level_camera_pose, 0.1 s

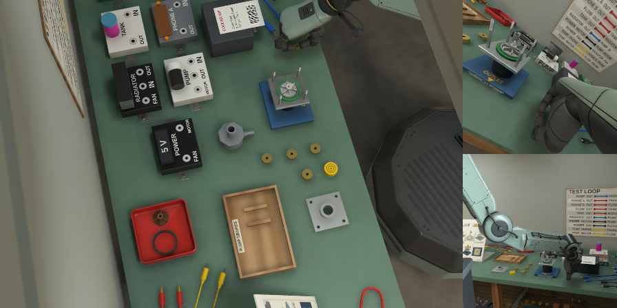R 179 1575 882, 0 100 0, -99 0 -16, 1, tips 22 41 128, 25 69 130, 8 53 78, -13 51 69. Base. Camera 1591, 1 94 35, 100 -1 0
R545894471500600500401500484001t500500500i500500500m500500500r500500500 B500500500

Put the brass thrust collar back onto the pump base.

R545891471500600500401500484000t501503499i500498498
